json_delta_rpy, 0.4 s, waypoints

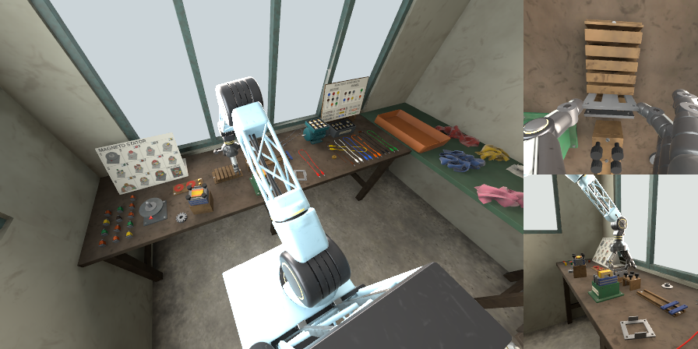R 833 5 87, 0 0 -100, 100 -5 0, 90, tips 0 -59 176, 30 108 170, 0 54 178, -30 105 172. Camera 12 171 924, 59 -27 -76, -42 -91 0

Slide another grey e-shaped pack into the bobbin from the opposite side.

{"arm": {"position": {"x": -16.4, "y": -12.6, "z": 69.3}, "rotation": {"roll": 0.2, "pitch": -0.2, "yaw": -0.5}, "grip": 0.50, "thumb": {"thumb_x": 0.0, "thumb_y": 15.5, "thumb_z": -0.4}, "index": {"index_x": 0.0, "index_y": -6.7, "index_z": 4.2}, "middle": {"middle_x": 0.0, "middle_y": -23.4, "middle_z": -2.3}, "ring": {"ring_x": 0.0, "ring_y": 3.8, "ring_z": -2.8}}}
